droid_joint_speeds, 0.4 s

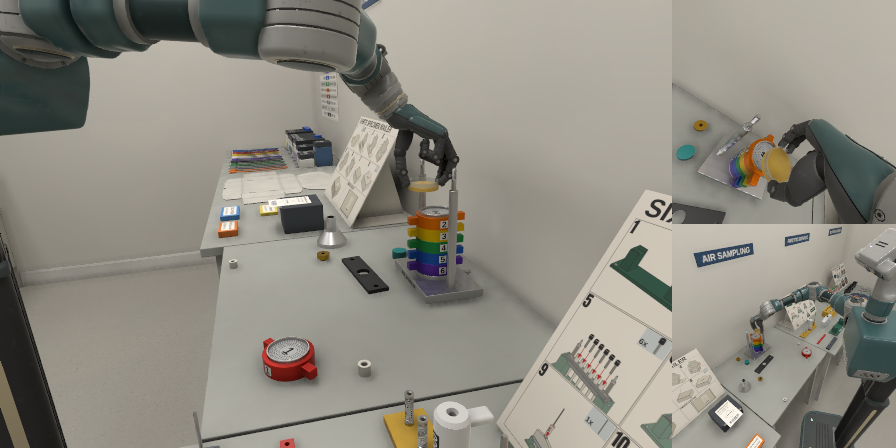R joints 78 59 -89 102 44 -79 80, 585 -296 209, -4 -6 -100, 85 -52 0, 49, tips 15 15 124, 24 79 125, 6 78 125, -10 42 56, -22 42 51. Torso joints 750. Base. Camera -11 -833 388, 56 77 -31, 80 -60 -5

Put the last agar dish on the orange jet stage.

[-0.03, -0.11, -0.04, -0.25, -0.01, 0.14, -0.06, 0.65, 0.000, 0.000, 0.000, 0.000, 0.000, 0.000, 0.000, 0.000, 0.000, 0.000, 0.000, 0.000, 0.000, 0.000, 0.000, -0.002, 0.000, 0.000, 0.000]
